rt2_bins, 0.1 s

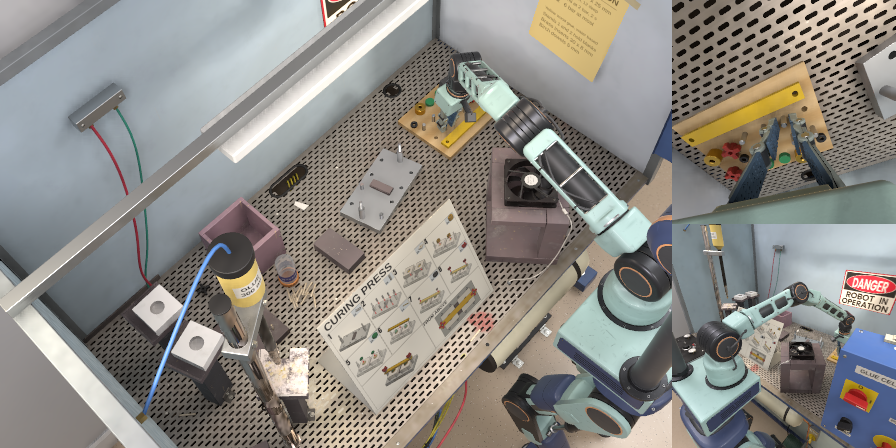R 712 -208 47, 21 -4 -98, 16 99 0, 20. Base. Camera -116 819 1746, 42 -30 -86, -70 -71 -9

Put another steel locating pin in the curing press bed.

0 128 128 128 128 128 128 255 128 128 128
